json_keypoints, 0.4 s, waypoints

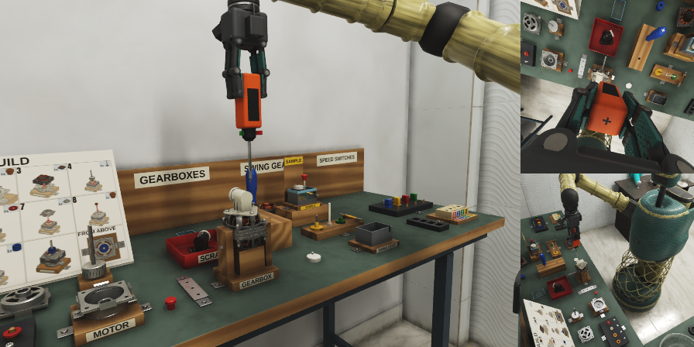R 675 -92 389, 0 0 -100, -19 -98 0, 42. Base. Camera 156 366 315, 72 -68 -14, -69 -72 -3
{"arm": {"points": [675.0, -92.4, 509.4, 680.8, -62.0, 389.5, 669.1, -122.5, 389.4]}, "base": [0.0, 0.0, 0.000]}

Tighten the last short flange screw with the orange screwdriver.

{"arm": {"points": [675.8, -95.2, 475.2, 680.1, -70.1, 355.1, 670.3, -120.9, 355.3]}}
